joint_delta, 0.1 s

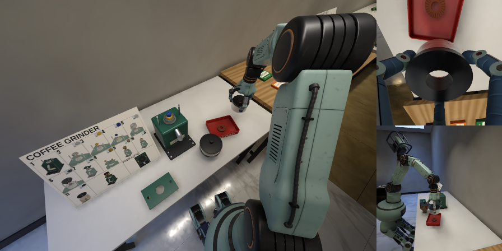R joints 32 27 89 6 55 -8, 443 -282 924, 0 -1 -100, 90 -45 1, 76, tips 0 -47 146, 39 23 146, -40 24 146. Torso joints 213. Base. Head -22 53. Camera 45 182 1453, 55 -22 -80, -37 -93 0

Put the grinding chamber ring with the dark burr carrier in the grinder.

R465450508496545500485t500523494i472484490m529482490 B500500500
